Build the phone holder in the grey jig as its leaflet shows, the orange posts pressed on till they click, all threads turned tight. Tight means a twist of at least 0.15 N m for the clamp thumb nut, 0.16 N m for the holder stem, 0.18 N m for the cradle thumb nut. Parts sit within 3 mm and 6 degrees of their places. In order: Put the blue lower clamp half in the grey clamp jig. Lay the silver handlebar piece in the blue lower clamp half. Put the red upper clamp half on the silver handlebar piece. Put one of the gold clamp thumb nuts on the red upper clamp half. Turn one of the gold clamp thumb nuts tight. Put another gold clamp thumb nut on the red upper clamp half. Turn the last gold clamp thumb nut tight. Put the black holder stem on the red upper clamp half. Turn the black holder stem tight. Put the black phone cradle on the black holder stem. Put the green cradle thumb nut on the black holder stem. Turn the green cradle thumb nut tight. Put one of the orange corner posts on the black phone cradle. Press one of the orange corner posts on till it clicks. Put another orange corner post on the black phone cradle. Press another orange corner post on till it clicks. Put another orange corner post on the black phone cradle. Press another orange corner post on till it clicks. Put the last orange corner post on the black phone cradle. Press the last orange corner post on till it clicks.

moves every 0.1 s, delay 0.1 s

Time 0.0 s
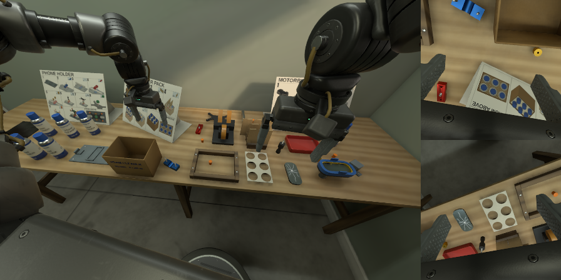C546 R543566302500600500403500524110e589472259 L440592365500600500403500524110e397508322

hold
R500498500 L500498500
R500493500e500493500 L500493500e500493500
R500486499e500486501 L500486500e500486500
R500480499e500480500 L500480499e500480500
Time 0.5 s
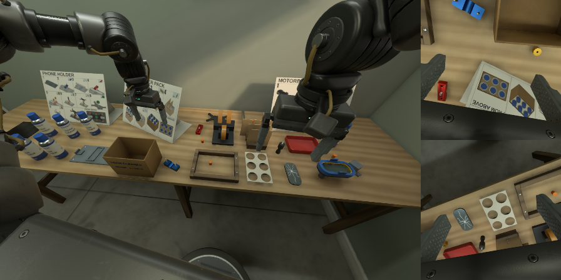C546 R543566302500600500403500524110e589472258 L440592365500600500403500524110e397508322

R500476499e500478498 L500476499e500478499
R500474500e500478497 L500474500e500477499
R500477500e500479499 L500477500e500479500
R500479500e500479500 L500479500e500479500
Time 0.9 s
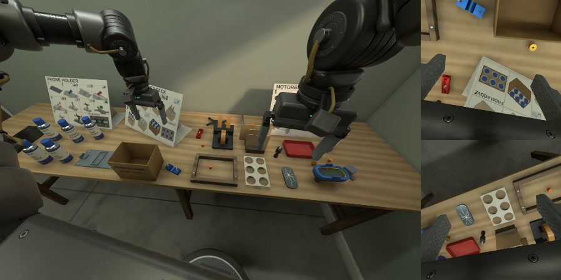C546 R543564302500600500403500524110e589471258 L440590365500600500403500524110e397507322

R500481500e500480501 L500481500e500480500
R500480500e500479500 L500480500e500479500
R501478500e500479500 L500478500e500479500
R501479500e500479500 L500478499e500479500
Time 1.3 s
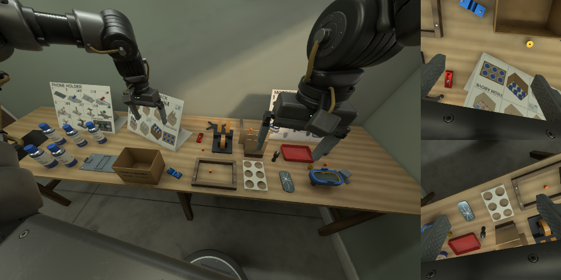C546 R543564302500600500403500524110e589471258 L440591365500600500403500524110e398507322

R500479500e500479500 L501479499e500479500
R500480500e500479501 L501480500e500479500
R500480500e500479500 L500480500e500480500
R500480500e500479500 L500480500e500479500
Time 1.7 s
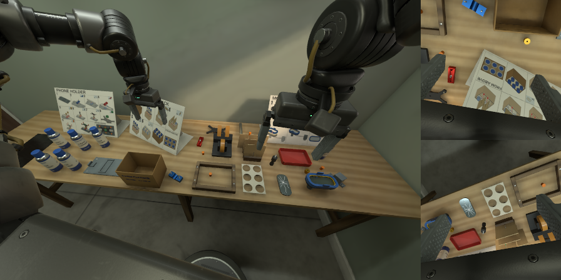C546 R543564302500600500403500524110e589471258 L440591365500600500403500524110e398507322

R500483500e500481503 L500483500e500481501
R500490499e500486504 L500490500e499487502
hold
hold
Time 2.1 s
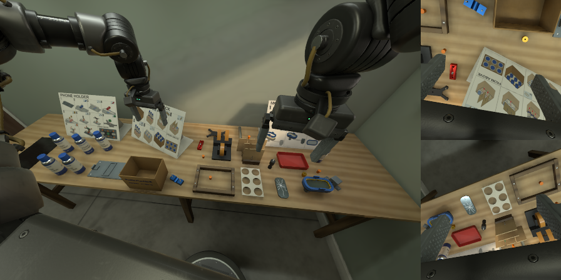C545 R543566302500600500403500524110e589472259 L440593365500600500403500524110e397508323

L500499500
hold
hold
R506504499500504500500e509505505 L502511497499501500500
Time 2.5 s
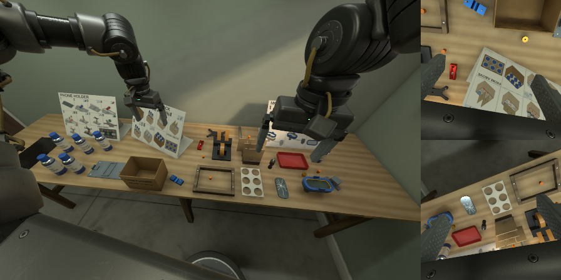C546 R543566302500600500403500524110e589472259 L440592365500600500403500524110e397508322

R514511500500510500500e519511510 L505524493498503501481
R527517501500520500500 L510536488497506501500
R539520501500529500500 L515543483495508501500
R549522500500536500500e545523502 L519551477494510502500e512533521
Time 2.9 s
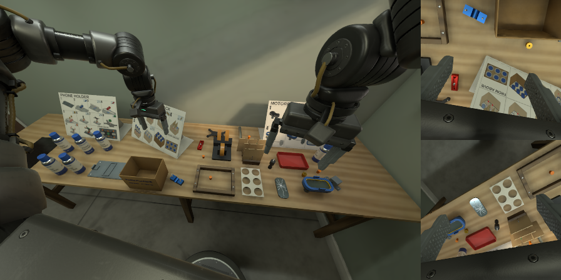C546 R554573302500600500414500551110e600477261 L444607360499600495405500532091e400515327

R555523499500540500500 L520555474494511503500
R557524499500542500500e550531496 L518559476494510503500
R556524499500542500500e547532494 L515560480495509502500e520545521
R551524499500539500500e543533493 L510561485496507501500e516549517
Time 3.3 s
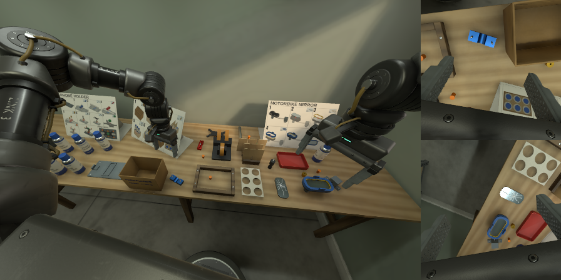C546 R578583302499600500459500591110e621490260 L451633350492599487411499546091e408533338

R542521500500532499500e534530493 L506557491498504500500
R530517500500523499500 L502554495e509542508
R518512500500514499500e512512497 L500547499500500500500e505542504
R508506500e505507498 L499539500
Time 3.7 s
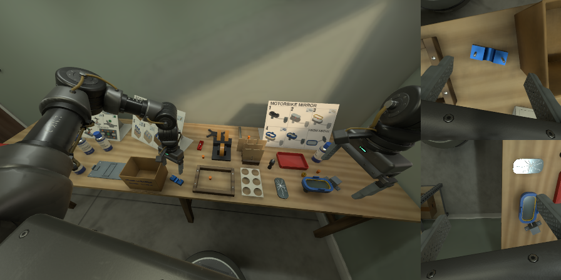C546 R592592302499600500495500600110e632501258 L453657347491598485413500549091e413552341

R501501500500502499500 L499529500
R499498500 L500514500
hold
L500499500
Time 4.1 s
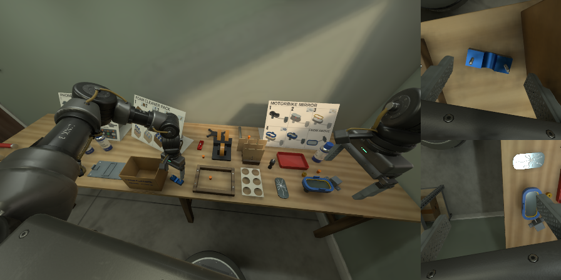C546 R593591302500600500497500600110e632501258 L453664347492598485413500549091e414558342

hold
R500500500
hold
L500507500
L500520500
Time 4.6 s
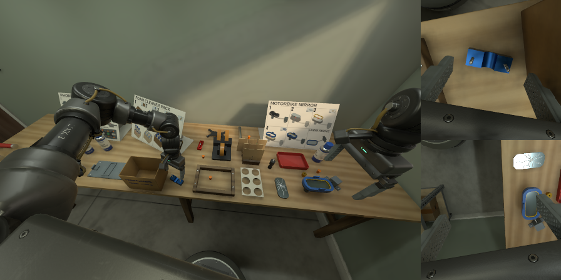C546 R593591302500600500497500600110e632501258 L453664347492599485413500549091e414558342

L500528499
L500528500
L500524501
L500519500
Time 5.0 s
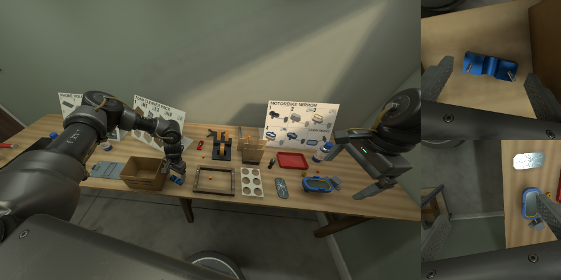C546 R593591302500600500497500600110e632501258 L453675347491598485413500549091e417567341

L500512500
L500505500
L500501500
hold
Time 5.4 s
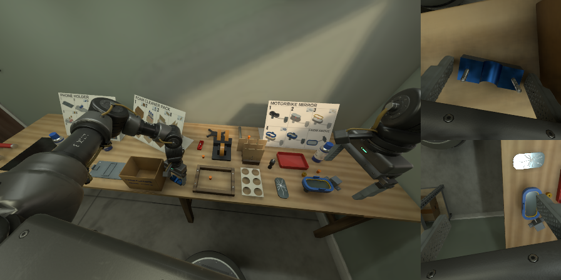C546 R593591302500600500497500600110e632501258 L453680347492598485413500549091e418569341

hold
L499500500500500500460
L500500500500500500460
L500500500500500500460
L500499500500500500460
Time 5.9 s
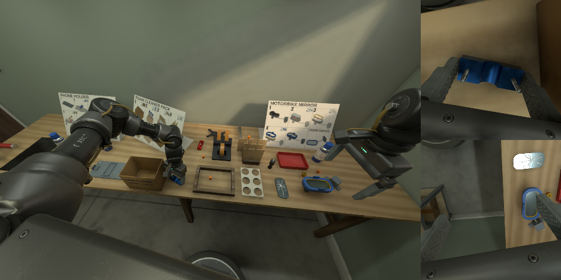C546 R593591302500600500497500600110e632501258 L453680347492598485413500549076e418570341

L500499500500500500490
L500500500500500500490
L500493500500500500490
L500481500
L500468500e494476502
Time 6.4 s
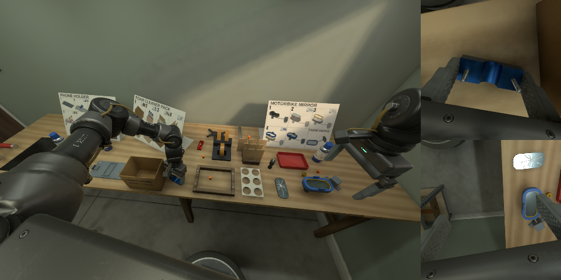C546 R593591302500600500497500600110e632501258 L453676347492599485413500549075e416567341

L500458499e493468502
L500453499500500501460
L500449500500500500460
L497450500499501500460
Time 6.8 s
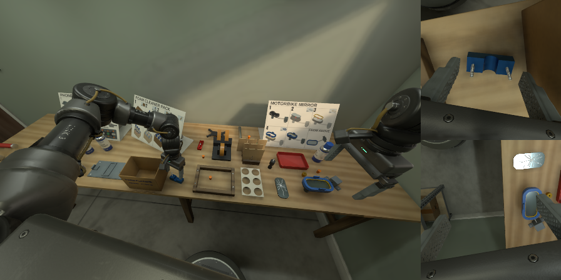C546 R593591302500600500497500600110e632501258 L453659347491599486413499549073e412553341

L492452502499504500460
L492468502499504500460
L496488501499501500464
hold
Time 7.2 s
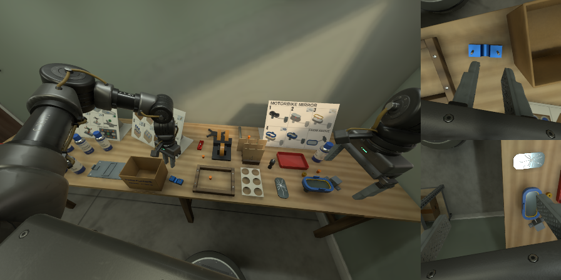C546 R593591302500600500497500600110e632501258 L451642348491599486415500553015e408544340

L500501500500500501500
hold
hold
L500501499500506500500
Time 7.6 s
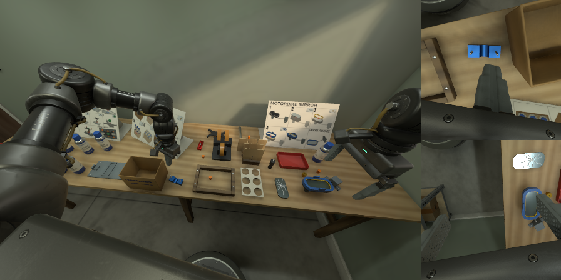C546 R593591302500600500497500600110e632501258 L451643348491598485415500552000e408544339

L500502500500513499500
L501504500501525499500
L502505500501536499540
L502506500501546499540e511495503
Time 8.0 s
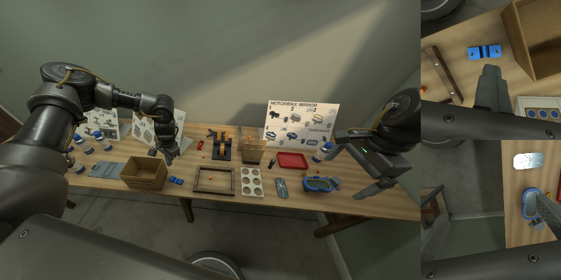C546 R593591302500600500497500600110e632501258 L451644348488599489433500574000e411544340

L502506500501551498540e509495502
L503507500501554498540e504498501
L503509500500555497527e495508499
L503509500499555498500e492511499
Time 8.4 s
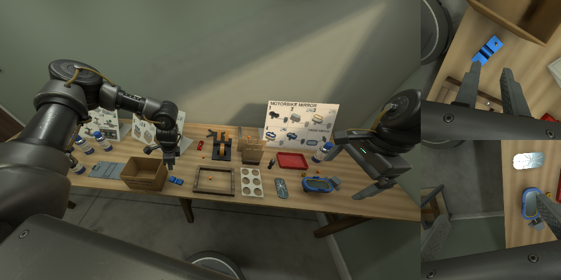C546 R593592302500600500497500600110e632501258 L452647348486599501504500600040e412544341

L503509500499554498500e494507499
L505510499499555498500e490511498
L504511498499554498500e485515496
L504510498498554498500
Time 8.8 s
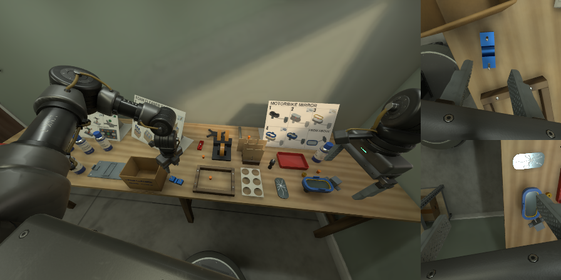C546 R593591302500600500497500600110e632501258 L454651348493599507575500566046e408549340

L504510498498555499500
L504510498498555500500
L504510498498555500500e495510499
L504510497498555500500e495510499
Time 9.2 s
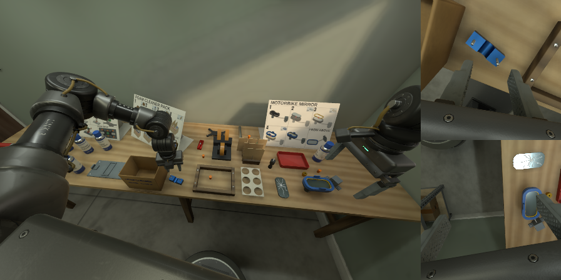C546 R593591302500600500497500600110e632500258 L456656347501600506598501479046e405552339

L503510497498555500500
Re500502500 L503509497498555501500e501508500
Re500501500 L503508498499555501500e502509501
L503508497499555501500
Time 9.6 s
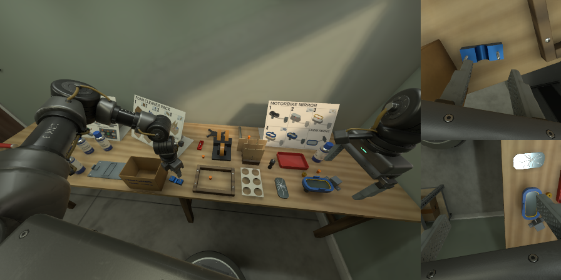C546 R593591302500600500497500600110e632501258 L457660346503600502560500420046e406556339

L503507497499553502500
L503506498500549502500e507507502
L502505499500542501500
L501504499500530501500
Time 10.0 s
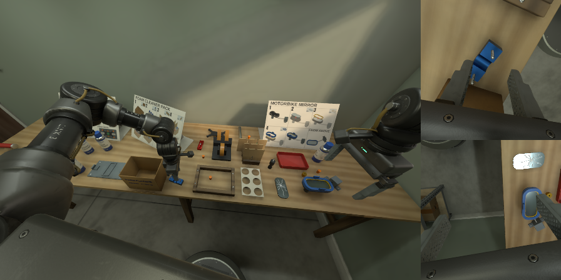C546 R593592302500600500497500600110e632501258 L458663345501600500488500401046e408558340

L500502499500519501500
L500501500500509500500
hold
hold
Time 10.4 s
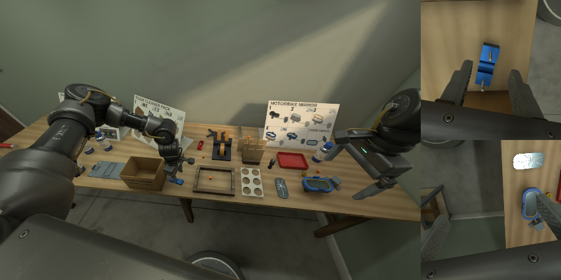C546 R593592302500600500497500600110e632501258 L458664345500600500464500407046e410558340

hold
L501513500
L501526500
L501530500
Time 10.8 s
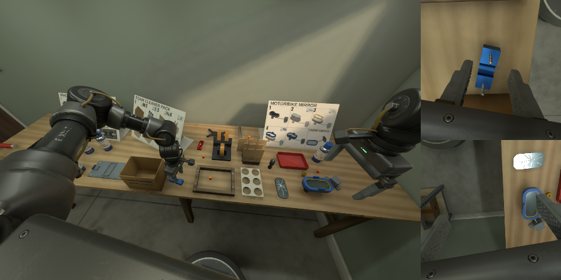C546 R593591302500600500497500600110e632501258 L459670345500600499465500406046e411562341

L500527500501500500500
L500522500
L500516500
L500509499
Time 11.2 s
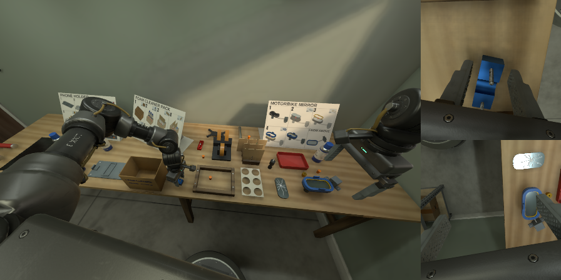C546 R593591302500600500497500600110e632501258 L459680345500600500465500406046e413569340

hold
hold
L500499500500500500460
L500499500500500500460
L500500500500500500460
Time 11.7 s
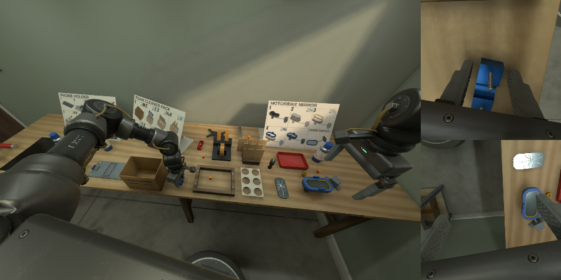C546 R593592302500600500497500600110e632501258 L459680345500600500465500406034e413570340

L500500500
L500498501
L500489505
L501478510
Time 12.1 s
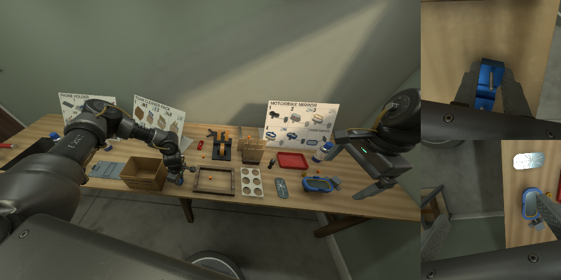C546 R593592302500600500497500600110e632501258 L459680345500600500465500406027e413569340

L502467520
L502460530
L503455538
Re500501500 L504454541e509466503
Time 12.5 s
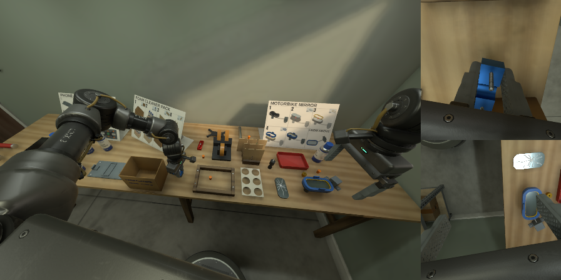C546 R593591302500600500497500600110e632501258 L460665355500600500465500406027e413557341

L503455540
L503458534
L502464524
L501472514
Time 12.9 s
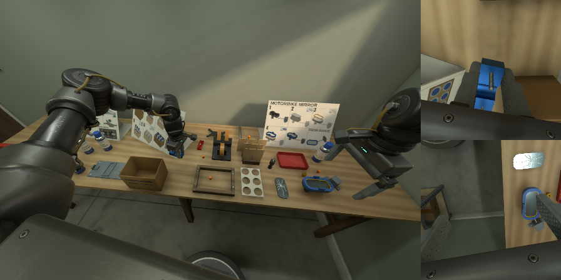C546 R593591302500600500497500600110e632501258 L461646371500600500465500406027e416545342

L500484507
hold
hold
hold
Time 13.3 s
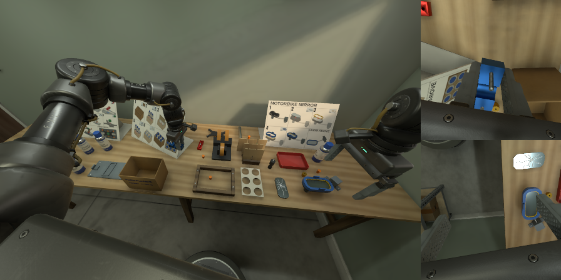C546 R593591302500600500497500600110e632501258 L461640374500600500465500406027e417543342

B501500503
B505500511
B510500523
L499501501500499500500 B515500536
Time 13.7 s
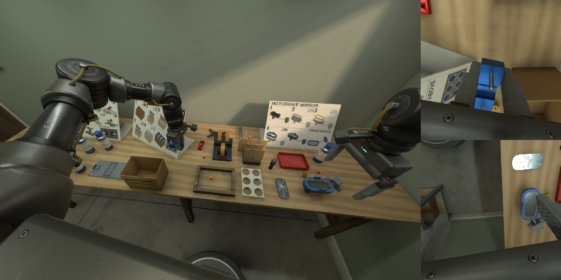C545 R593591302500600500497500600110e631501261 L461640374500600501465500406027e415543343

R498501504 L498502502 B519501547
B524501557
B527502564
R499499501 L499500500 B530502570
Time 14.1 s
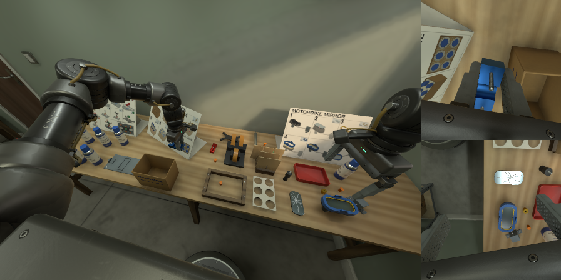C546 R592591302500600500497500600110e631501264 L461640374500600500465500406027e413543341

B531502573
L499499500 B532502576
R499500500 B532502578
B532502576
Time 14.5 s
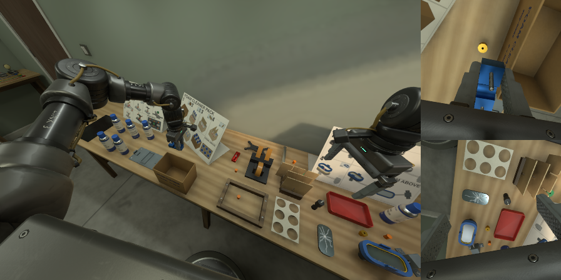C546 R592591302500600500497500600110e631501264 L461640374500600500465500406027e413543341

B530502570
B528502565
B524502557
B519501546
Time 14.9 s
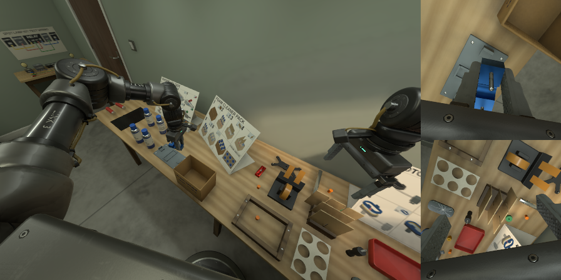C546 R592591302500600500497500600110e631501262 L461641373500600500465500406027e414543341

R501499497 B515501534
R501499496 L502498498 B510501523
B505501512
R502500497
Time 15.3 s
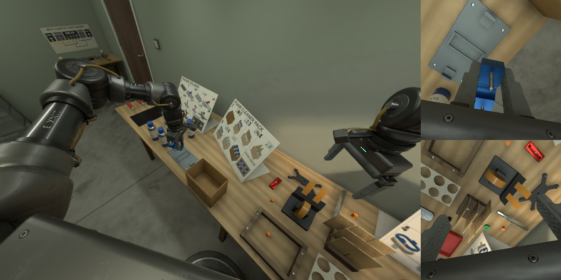C546 R592591302500600500497500600110e632501258 L461641373500600500465500406027e417543341

hold
L501499499
hold
R499500501
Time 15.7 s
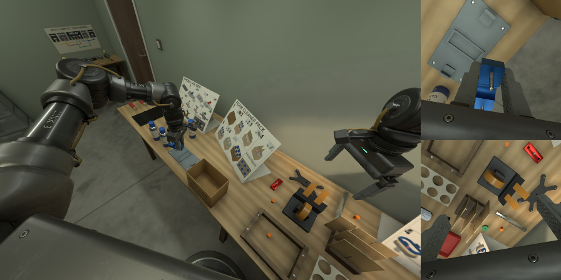C545 R593591302500600500497500600110e632501258 L461640374500600500465500406027e417543342

hold
hold
hold
L500507504500492500500 B500500500
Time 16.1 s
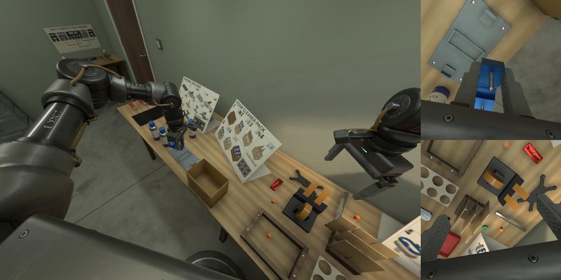C546 R593591302500600500497500600110e632501258 L461641374500600500465500406027e417543342

L500517511500482500500
L501525522500466500500
L502529531500452500500
L502532534501446500500
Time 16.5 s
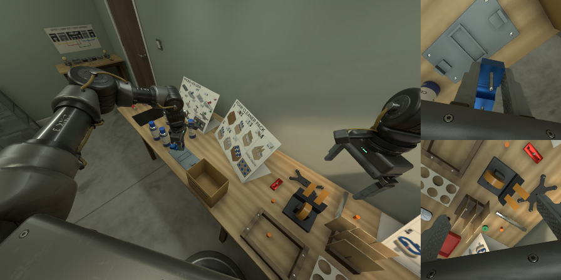C546 R593591302500600500497500600110e632501258 L462648381500600500502500400027e423553344

L501534533501446500500
L501533525501459500500
L501531515501475501500
L500526507501488501500
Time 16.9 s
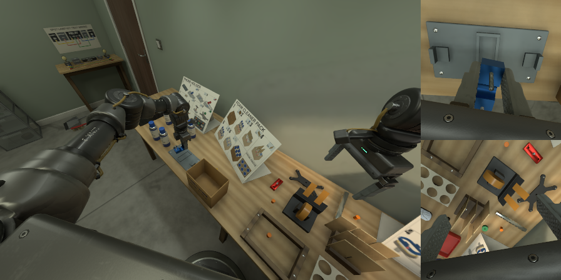C546 R593591301500600500497500600110e632501258 L462663393500600499565499424027e437568344

L500519502
L500510500
hold
L500500500
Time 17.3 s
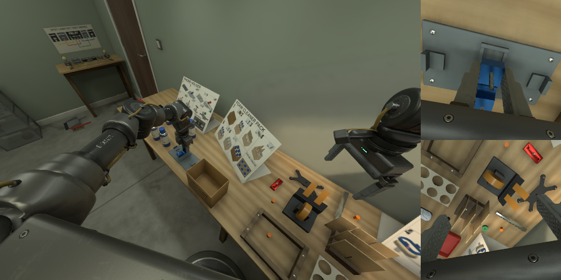C546 R593591302500600500497500600110e632501258 L462670394500600500570500428027e440573343

hold
L500500500
L502506500
L503512500
L502512500502501505500
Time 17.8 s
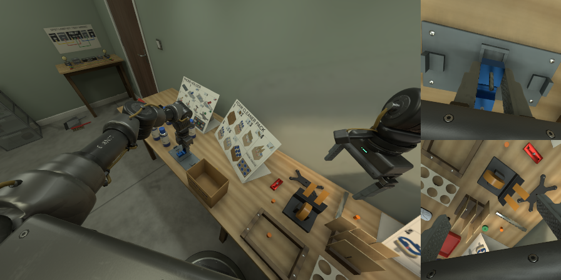C546 R593591302500600500497500600110e632501258 L463672394500600500569500428027e443575342

L499509501503501509500
L499506500502501507500
L500506499501500503500
L502504500
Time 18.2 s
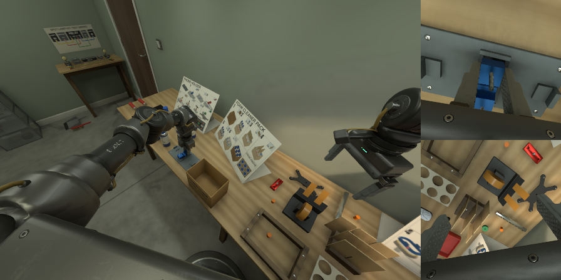C546 R593591302500600500497500600110e632501258 L462676394491600503568508427027e448578341

L504502500
L503500500499500497500
L502500500498500494500
L501501500498500493500
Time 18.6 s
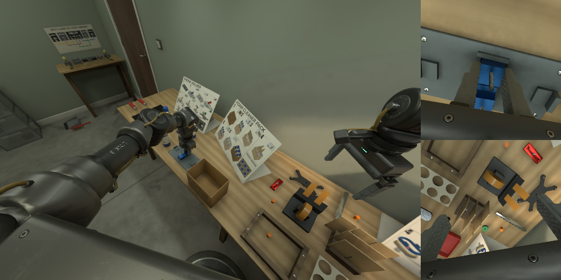C546 R593591302500600500497500600110e632501258 L463677394493600502569506428027e449579341

L501502500499500494500
L500503500
L499503500
hold
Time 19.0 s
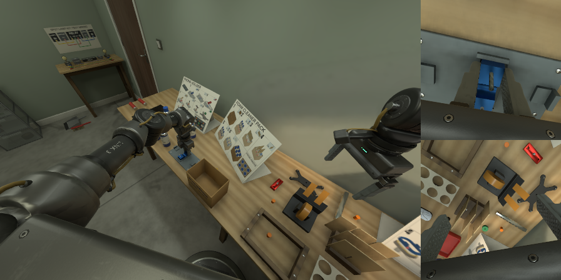C546 R593591302500600500497500600110e632501258 L464678394500600501569500427027e447580341

hold
hold
hold
L500501500500500500512
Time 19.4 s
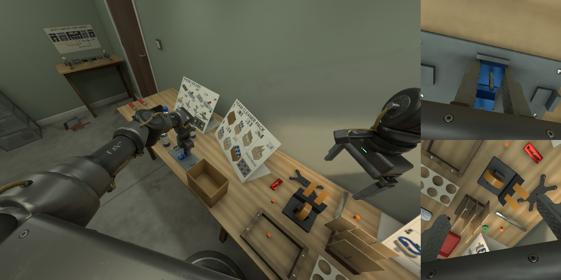C546 R593591302500600500497500600110e632501258 L463678394500600500569500427027e446580341

hold
hold
hold
hold
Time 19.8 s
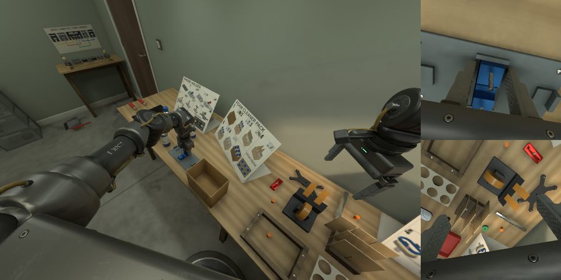C546 R593591302500600500497500600110e632501258 L463678394500600500569500427039e447580341

hold
R501500500500503500500 L500496500
R503500500500509500500 L500489500
R507501500500519500460 L499482497500499500500
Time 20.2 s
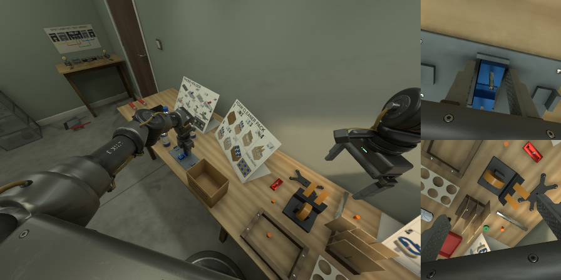C546 R593591302500600500503500600110e632501258 L463676394500600500569500427039e445578341

R511502500500532500460 L498475492499497500500
R515502500500543500460e508505493 L496470482499493500500
R518502500500551500460e508505492 L495465469500489500500
R519503500501555500460e508507492 L492462459500486499500
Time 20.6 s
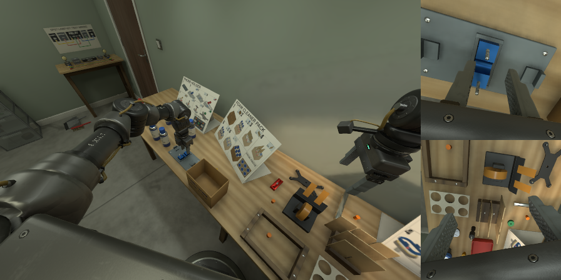C546 R599593302500600500559501581078e636504255 L462664386500600500576501435039e428568343

R519505500500556500466 L490459452500483499500
R520506500500557500500 L490458448499482500500e456467492
R521507501500557499500e505506496 L491458446499481500500e467454492
R522508501500557499500e508510494 L490460445498481500500e472456491
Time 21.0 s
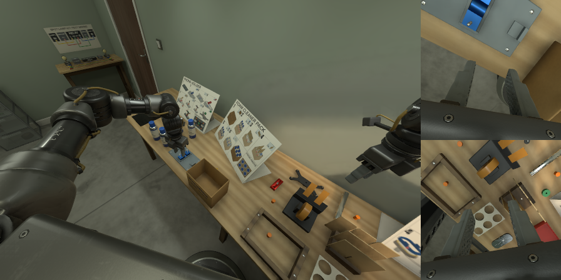C546 R608595302500600500600500508044e640508252 L458646365501600502590500456039e408553340

R520509500500556500500e510513494 L489463445498481500500e476461488
R519511501500557500500e510513495 L489465448498481500500e480467488
R519513501500557499500e509513496 L491468453498483500500e486468489
R520514501500557499500e509514496 L493474464498487501500e492472491
